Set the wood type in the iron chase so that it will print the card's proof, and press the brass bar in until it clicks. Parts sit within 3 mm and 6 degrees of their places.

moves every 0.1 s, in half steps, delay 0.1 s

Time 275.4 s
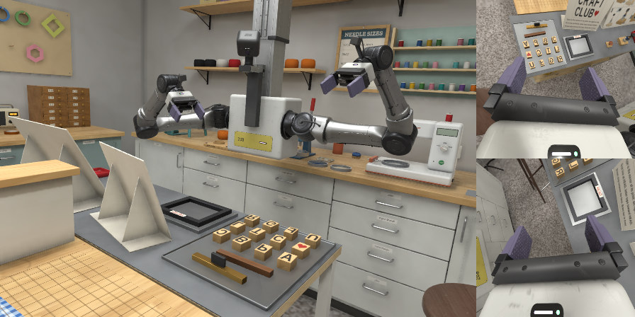C513 R463532557555563446426508434094e400552636 L574501497428557461450496586094e651537544

hold
B500504496
B500516485
B500531471
B500545458
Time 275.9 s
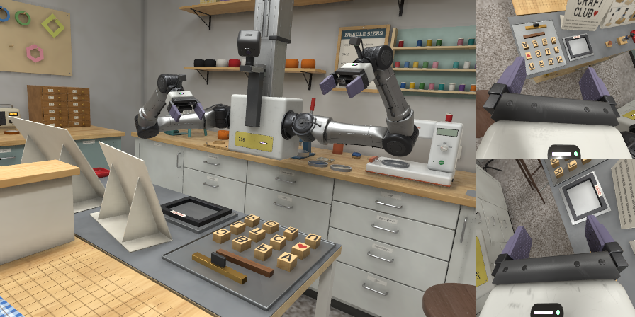C513 R463532558554563444424508436094e402552637 L573501494427557463452496588094e651537541

B498555449
B496560444
B494560444
B492554449
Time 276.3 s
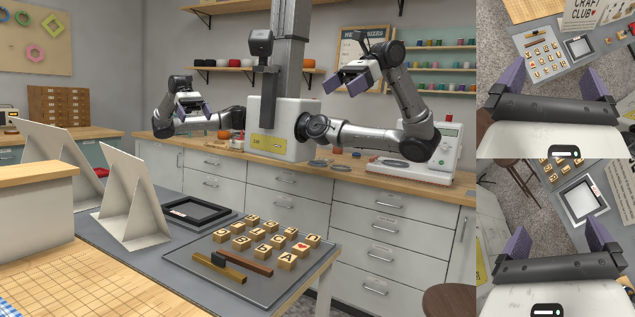C513 R470532556545563437415508448094e419552644 L569501477422557474466496594094e652537514

B491544458
B493531470
B497515485
hold
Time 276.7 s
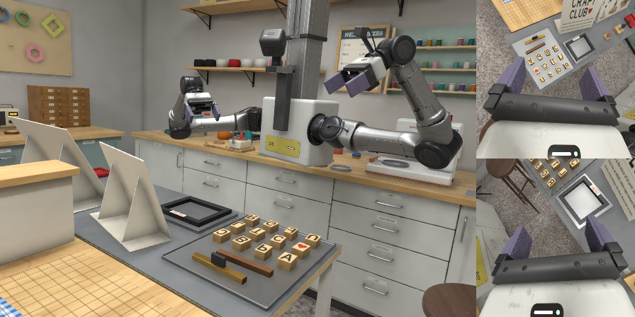C513 R476532555538563432410508457094e438552649 L566501466420557483477496597094e652537490

hold
hold
hold
hold
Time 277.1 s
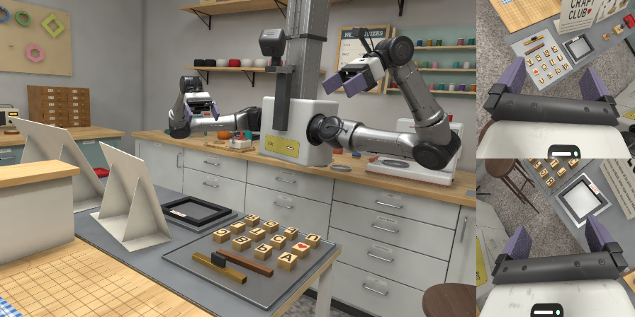C513 R475532556538563432410508457094e437552650 L565501467420557483476496597094e652537491

hold
hold
hold
hold
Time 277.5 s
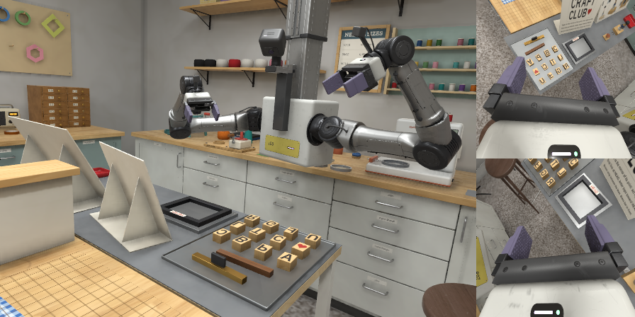C513 R475532556538563432410508457094e438552649 L565501467420557483476496597094e652537491

hold
L500502500
L495508497500502498500
L490516492500506498500
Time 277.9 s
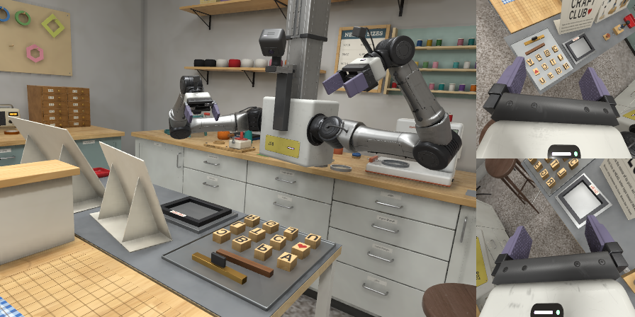C513 R475532556538563432410508457094e438552649 L565501466420557483477496597094e652538490

L485528487499510496500
Re500502500 L480540484501512494500e491512496
L476550482500516492500e490514490
L471560479500520492500e488516490
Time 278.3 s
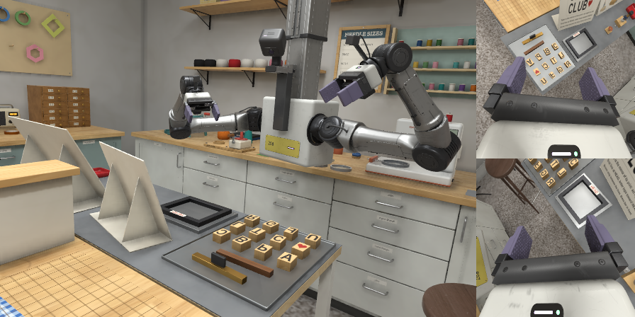C513 R475532556538563432410508457094e438552649 L561509463421561490485497599094e650539490

L469570478498522492500e488516492
L465578479498524492500e486518491
L463586481498526492500e484518491
L462592483498528492500e482518489
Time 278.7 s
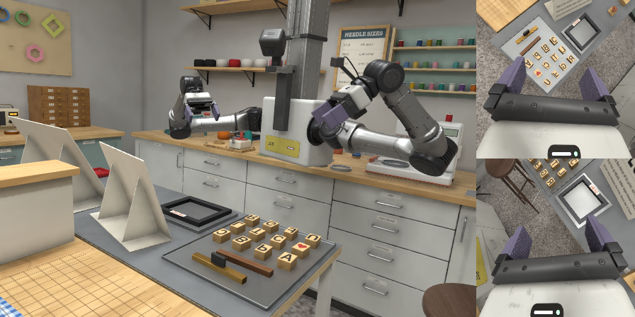C513 R475532556538563432410508457094e438552649 L554525459424565503503498600094e647543488

L462596485498528492500e484516491
L463600489498528492500e480516490
L466600493499528494500e480514490
L469598496499528494500e480518492
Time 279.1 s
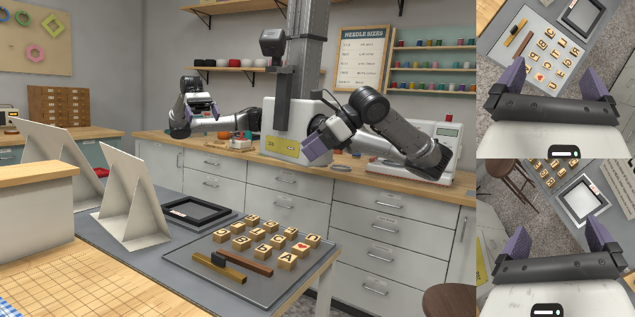C513 R475532556538563432410508457094e438552649 L546546456430569518523499597094e643547486

L473594499497526496500e480518492
L476590503497524496500e482514493
L480584504497522496500e484506493
L485572505498520498500e484504493
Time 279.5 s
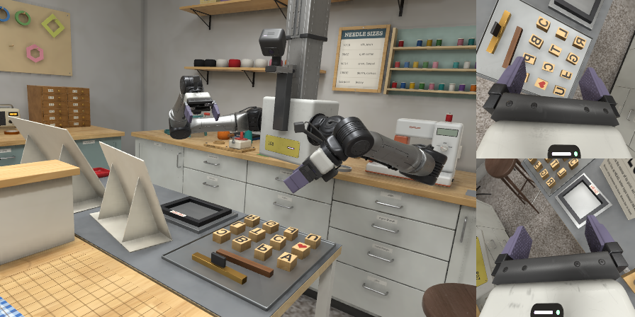C513 R475532556538563432410508457094e438552649 L541565457436571529541499591094e639550484

L489562504498516498500e487506495
L491552504500514498500e489506496
L493538506500510498500
L496526503500506498500
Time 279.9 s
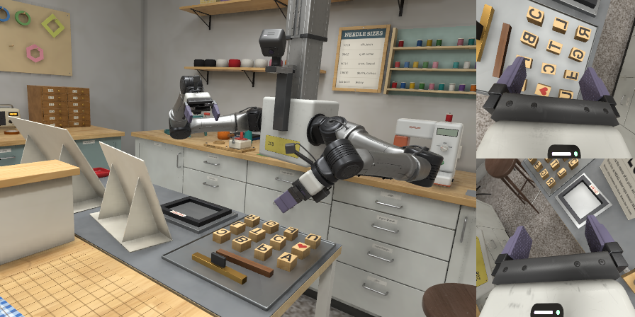C513 R475532556538563432410508457094e438552649 L539575458440572535550500587094e637551483

L500514500498504500500
hold
L500500500500500500500
hold
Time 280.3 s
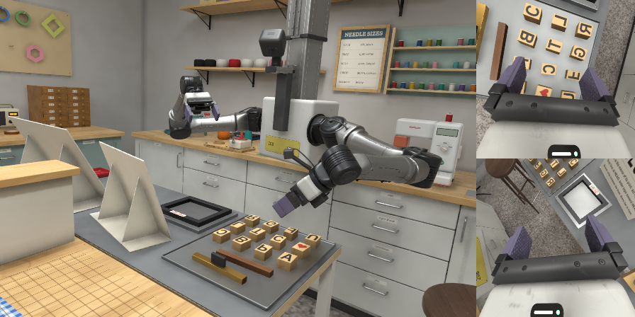C513 R475532556538563432410508457094e438552649 L539577458441572536551500586094e636551483

hold
L498502500500500500460
L496508501500500500460
L490522502500500500460
L484534503
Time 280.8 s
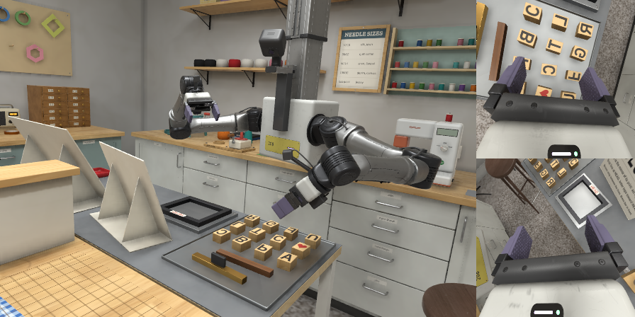C513 R475532556538563432410508457094e438552649 L538579458441572536551500586090e635552483

L478548504500498500463
L478554502
L484552501
L492542502
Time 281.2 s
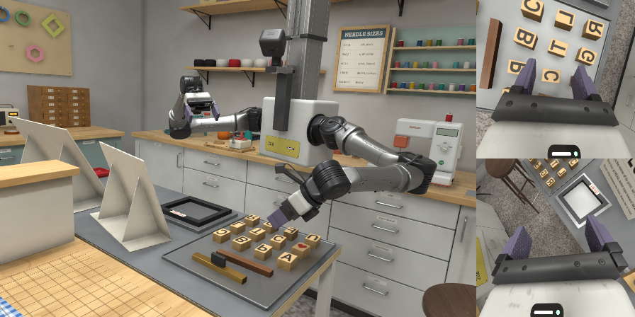C513 R475532556538563432410508457094e438552649 L534590459441572535551500586054e632557483

L496528501
L500514500
hold
hold
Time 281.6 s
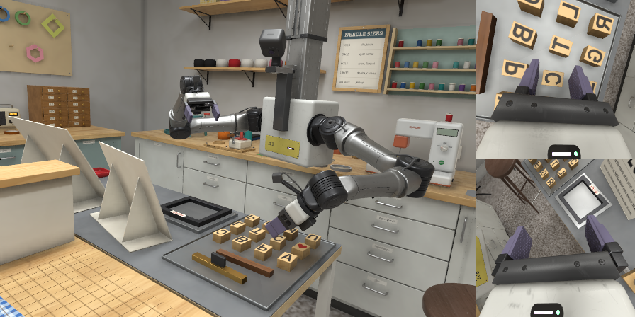C513 R475532556538563432410508457094e438552649 L534594459440572535551500586053e632558483

L500500500
hold
L500502500
L500504500
L500510500
L500520500
L500526500500500500477
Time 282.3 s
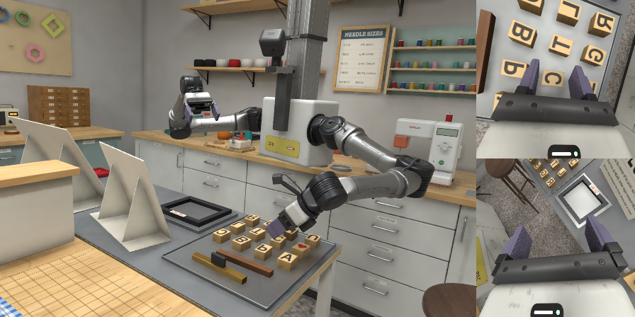C513 R475532556538563432410508457094e438552649 L534595459440572535551500586053e632559483

L500520500
L500512500
hold
L500502500
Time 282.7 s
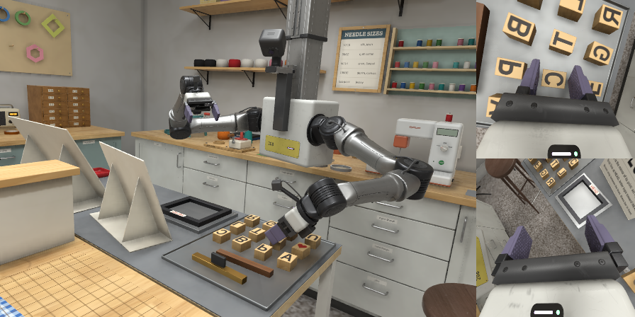C513 R475532556538563432410508457094e438552649 L533599459440572535551500586042e632560483

hold
hold
L500496500
L500488500
L500470500
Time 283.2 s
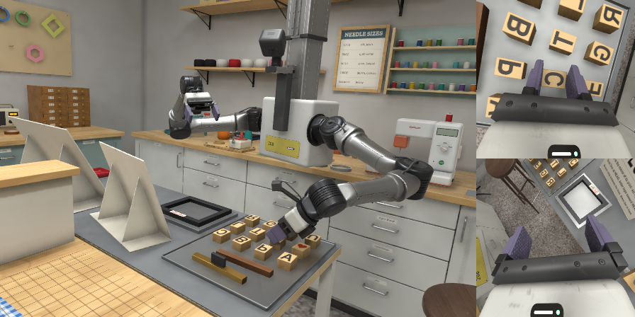C513 R475532556538563432410508457094e438552649 L533598459440572535551500586041e632559483

L496456503
L486448509
L469448520500502500500
L440460539
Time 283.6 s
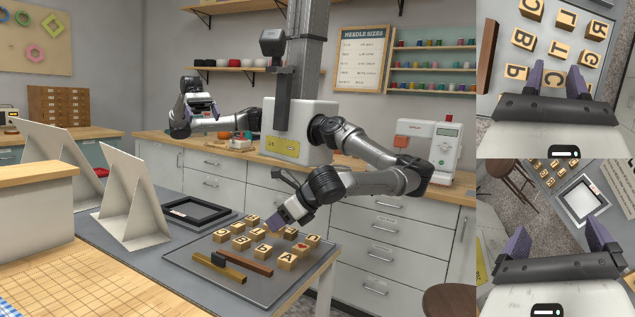C513 R475532556538563432410508457094e438552649 L532589460441572535551500586041e632558482

L415474556500504500500e438512484
L395490568500504500500
L386496574500504500500
L385500576500504500500
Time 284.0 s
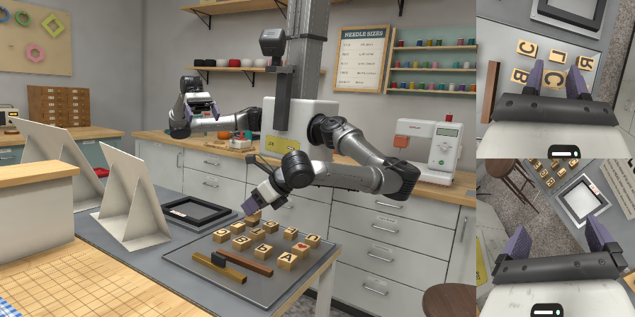C513 R475532556538563432410508457094e438552649 L511585474442573537553500585041e615562479

L385498576500504502500
L385500576500504502500
L387500576500504500500
L387500576500504500500
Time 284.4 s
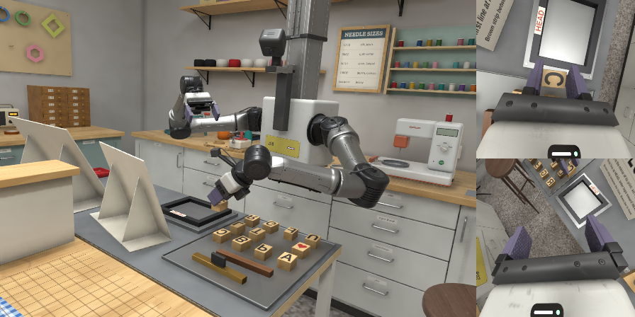C513 R475532556538563432410508457094e438552649 L487585490443573539556500583041e593567480

L386500574500504500500
L392504571500504500500
L403508565500504500500
L428512549
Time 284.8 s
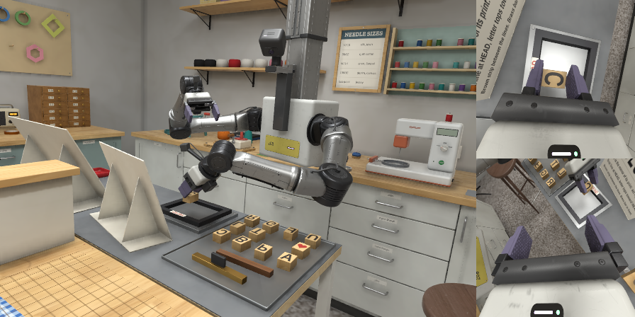C513 R475532556538563432410508457094e438552649 L464585505445573541559499581041e570568485

L453512532500502502500
L478510513
hold
hold
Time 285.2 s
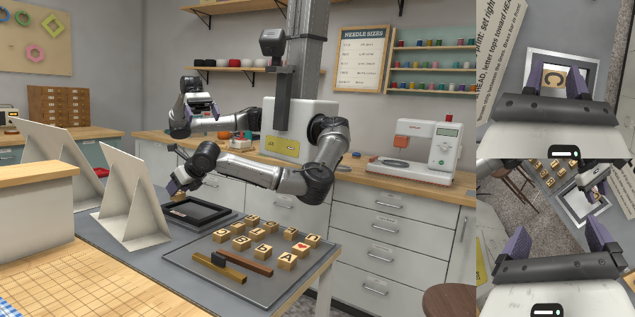C513 R475532556538563432410508457094e438552649 L458587509444572541559500580041e564569488

hold
L500500500
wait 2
L498502500
L494506501
L488512502
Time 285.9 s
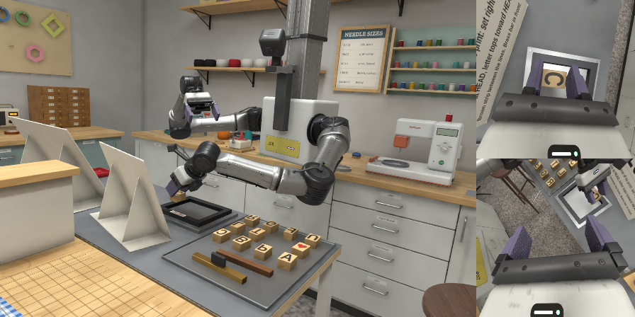C513 R475532556538563432410508457094e438552649 L458588509444572541559500580041e563569488

L482518504
L484522503
L490524502498500500500
L494524501
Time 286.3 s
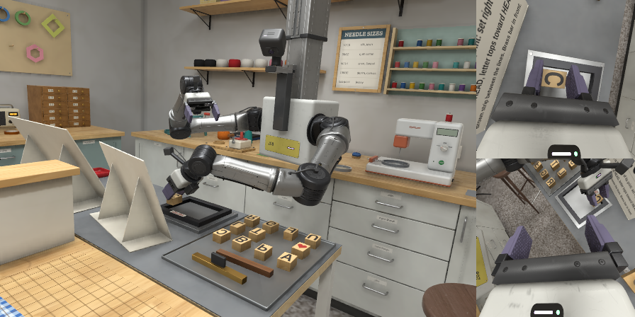C513 R475532556538563432410508457094e438552649 L455592510444572542560500580041e561571490

L498524498
L496522499
L494516499
L492508500
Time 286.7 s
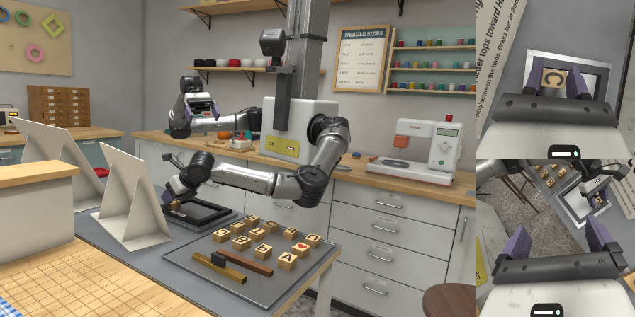C513 R475532556538563432410508457094e438552649 L454596510444572541560500580041e560573491

L493502497500500500512
hold
hold
hold
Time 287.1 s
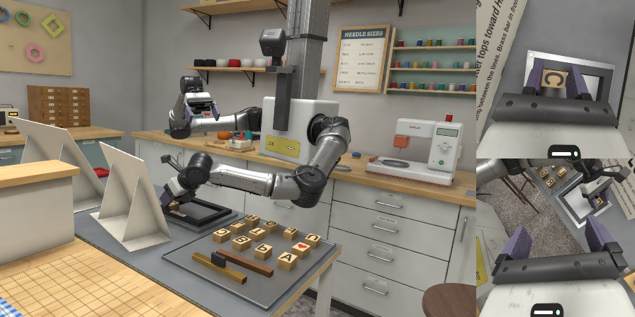C513 R475532556538563432410508457094e438552649 L453597509445572541560500580042e560573492

hold
hold
hold
hold
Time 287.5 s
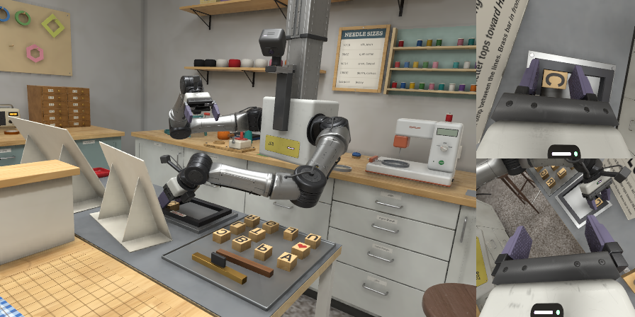C513 R475532556538563432410508457094e438552649 L453597509444572541560500580053e559573492

hold
L500496500
L500490500
L500478500
L504470499
L522464496
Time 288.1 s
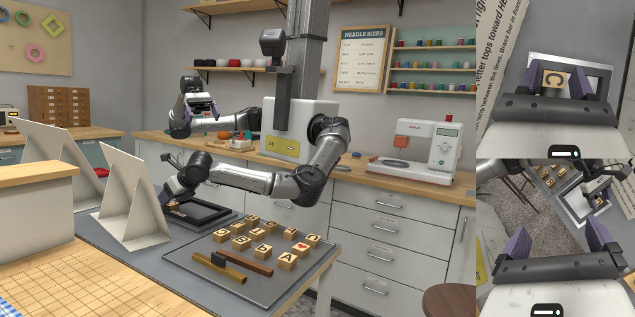C513 R475532556538563432410508457094e438552649 L453594509444572541560500580053e559571491

L545466489500498498500
L580474480
L609486474500498498500
L630494468
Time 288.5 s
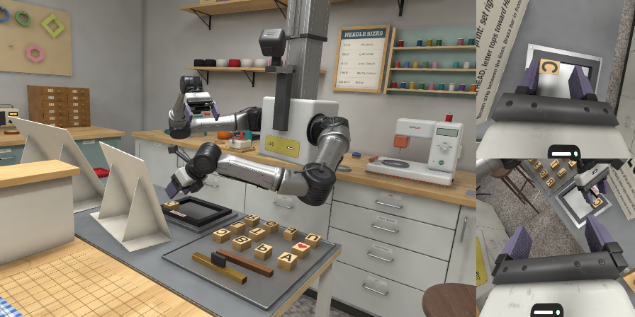C513 R475532556538563432410508457094e438552649 L464588507444573540559500581053e574569485

L636500468500498498500
L640502467e640480476
L638504468500500498500
L634510467499500496500
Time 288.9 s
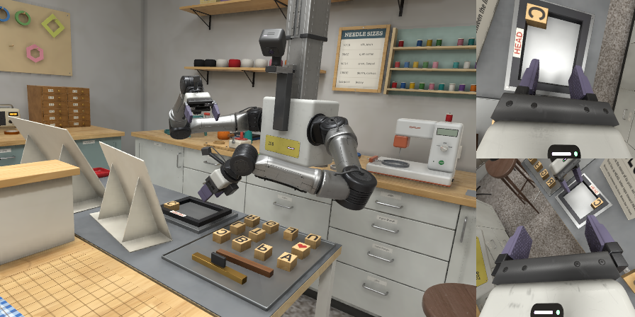C513 R475532556538563432410508457094e438552649 L489587501444574539557500582053e595568480

L623520471499498496500
L594526479
L562530485
L531522492
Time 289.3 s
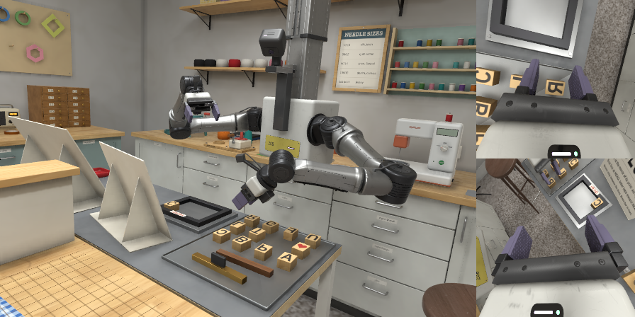C513 R475532556538563432410508457094e438552649 L515591494445575537556500583053e623562481

L512512498
L502506500
hold
hold
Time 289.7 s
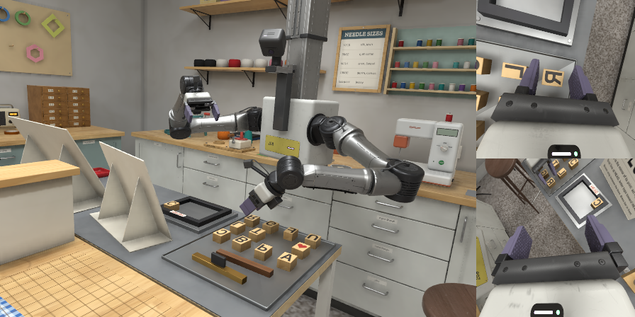C513 R475532556538563432410508457094e438552649 L518594494445575538557500582053e625562481

hold
L500504500
L500510500
L498520502
L498524502500500500477
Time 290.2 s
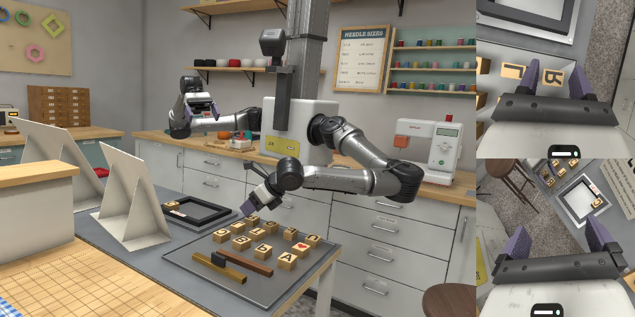C513 R475532556538563432410508457094e438552649 L518595494445575538557500582053e624562481

L500520500
L502512498
hold
L500502500
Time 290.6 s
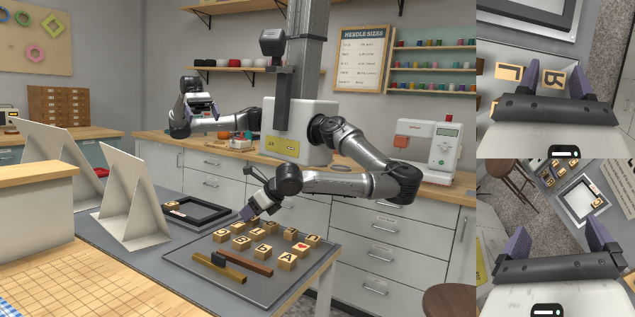C513 R475532556538563432410508457094e438552649 L518599494445575538557500582047e624563482

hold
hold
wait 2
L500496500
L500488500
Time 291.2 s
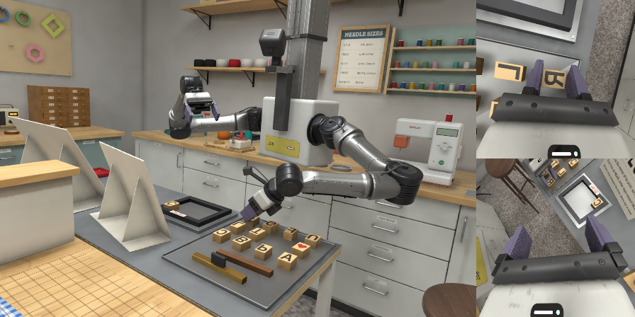C513 R475532556538563432410508457094e438552649 L518599494445575538557500582041e624563482

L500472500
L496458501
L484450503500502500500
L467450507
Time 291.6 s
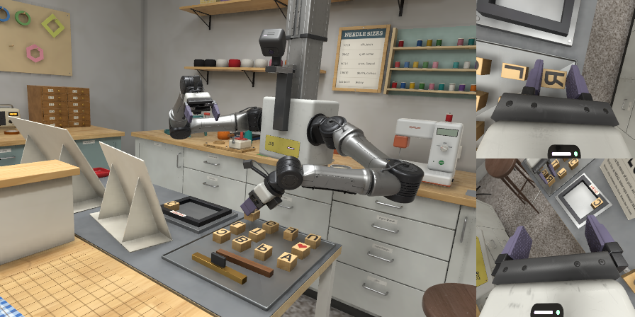C513 R475532556538563432410508457094e438552649 L517591494445575538557500582042e623561481

L437460513
L410472518
L386486521500502500500
L372494524
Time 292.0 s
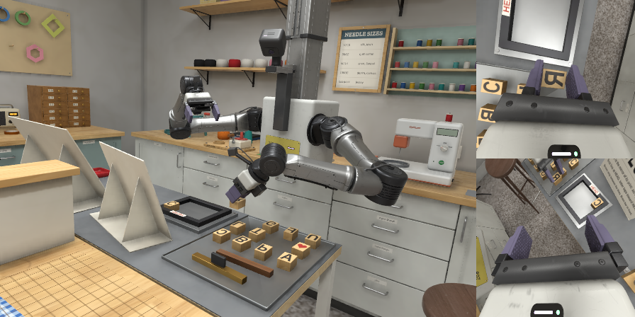C513 R475532556538563432410508457094e438552649 L500585497446575539558500582041e605565479

L367500527500502500500
L371504526e371506518
L378508523e380500524
L392512520498502502500
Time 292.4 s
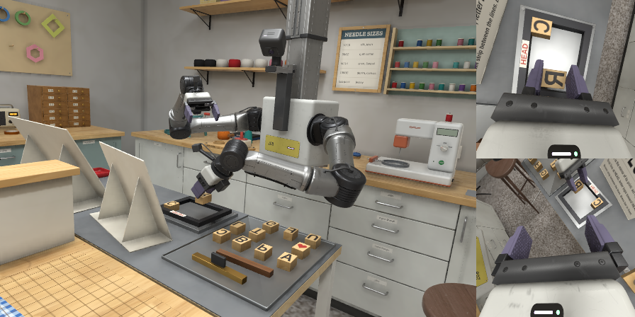C513 R475532556538563432410508457094e438552649 L473585503447575540559499581041e577567483

L419518514
L449520510
L476516503
L492510500
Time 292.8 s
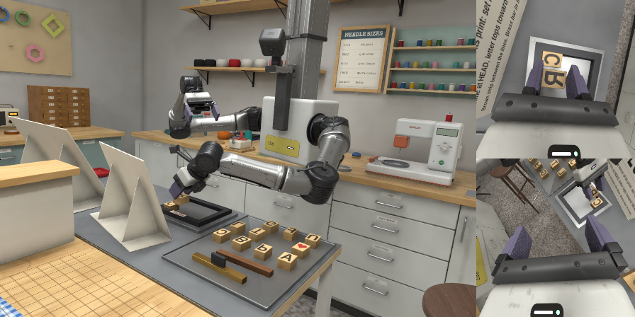C513 R475532556538563432410508457094e438552649 L460589505447575540560500580041e566568487

hold
hold
hold
L502502500
L502506500
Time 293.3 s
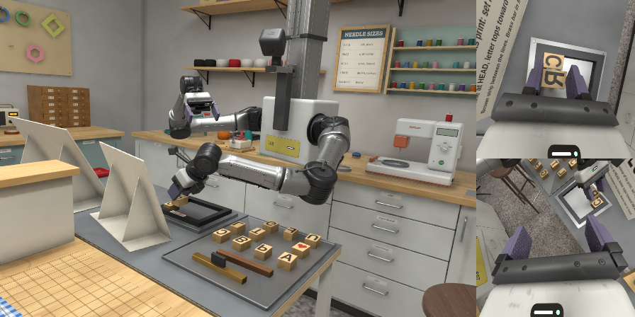C513 R475532556538563432410508457094e438552649 L460589505447575540560500580041e565568487

L500512500
L500520500
L500524500
L500524500
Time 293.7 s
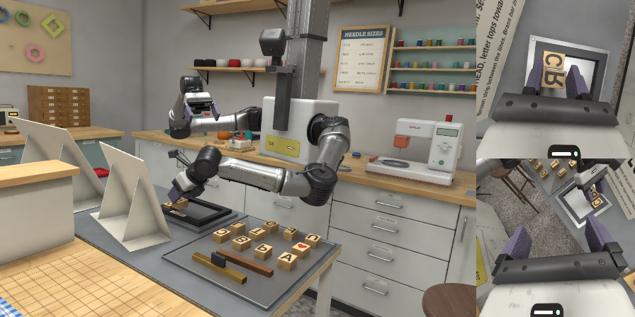C513 R475532556538563432410508457094e438552649 L460593505447575540560500580041e566570488

L496520499
L492516500
L491510498
L494504499500500500512
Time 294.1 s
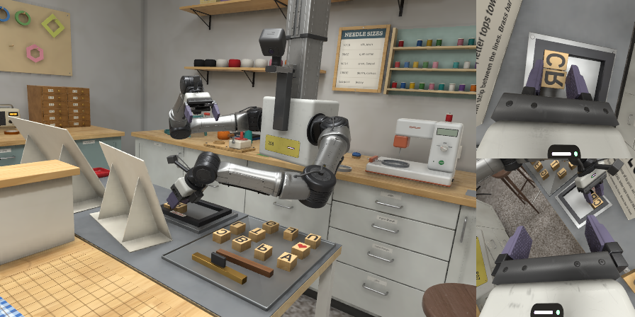C513 R475532556538563432410508457094e438552649 L459596505447575540560500580041e565571489

hold
hold
L498500498
hold
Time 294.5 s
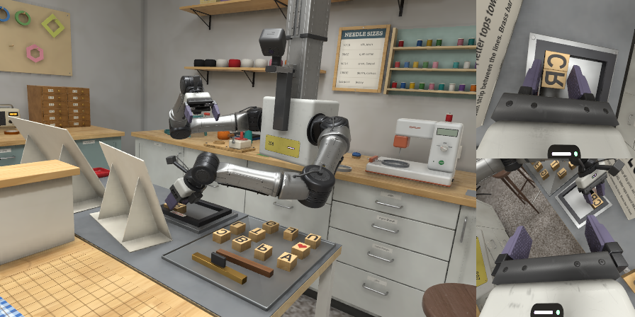C513 R475532556538563432410508457094e438552649 L459597505447575540560500580053e565571489

hold
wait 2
L500496500
L500492500
L500480500
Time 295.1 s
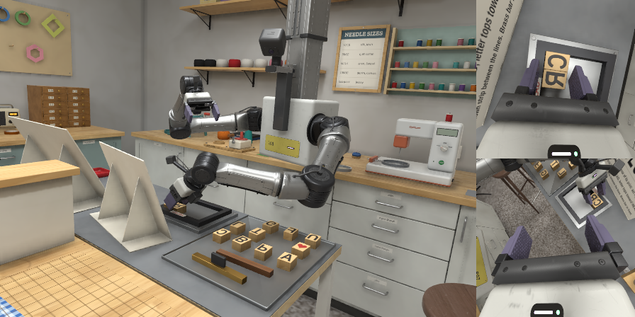C513 R475532556538563432410508457094e438552649 L459596505447575540560500580053e565571489

L502470498500496498500
L510466490497486496500
L520468478494474493500
L534478458493454485500
